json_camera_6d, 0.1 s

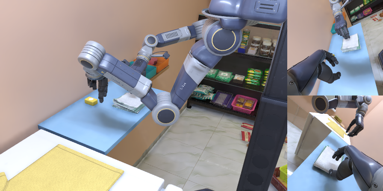R -33 -24 1268, -14 95 26, -42 19 -89, 38, tips 15 20 124, 24 73 126, 6 73 125, -10 40 66, -21 39 60. L -156 3 1050, -5 87 49, 3 49 -87, 27, tips 15 -26 124, 24 -68 125, 6 -68 125, -10 -41 66, -22 -40 59. Base. Camera 615, 5 -89 -46
{"right": {"position": [-0.033, -0.024, 1.268], "rotation": [0.899, 0.233, -0.370, -0.415, 0.185, -0.891], "gripper": 0.038, "thumb": [0.015, 0.020, 0.124], "index": [0.024, 0.073, 0.126], "middle": [0.006, 0.073, 0.125], "ring": [-0.010, 0.040, 0.066], "little": [-0.021, 0.039, 0.060]}, "left": {"position": [-0.156, 0.003, 1.050], "rotation": [0.998, 0.030, 0.052, 0.031, 0.493, -0.869], "gripper": 0.027, "thumb": [0.015, -0.026, 0.124], "index": [0.024, -0.068, 0.125], "middle": [0.006, -0.068, 0.125], "ring": [-0.010, -0.041, 0.066], "little": [-0.022, -0.040, 0.059]}, "base": [0.000, 0.000, 0.000]}

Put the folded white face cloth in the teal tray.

{"right": {"position": [-0.034, -0.019, 1.270], "rotation": [0.899, 0.233, -0.371, -0.416, 0.186, -0.890], "gripper": 0.039, "thumb": [0.015, 0.020, 0.124], "index": [0.024, 0.073, 0.126], "middle": [0.006, 0.074, 0.125], "ring": [-0.010, 0.040, 0.065], "little": [-0.022, 0.039, 0.059]}, "left": {"position": [-0.156, 0.003, 1.050], "rotation": [0.998, 0.029, 0.052, 0.031, 0.494, -0.869], "gripper": 0.027, "thumb": [0.015, -0.026, 0.124], "index": [0.024, -0.068, 0.125], "middle": [0.006, -0.068, 0.125], "ring": [-0.010, -0.041, 0.066], "little": [-0.022, -0.040, 0.059]}, "base": [0.000, 0.000, 0.000]}
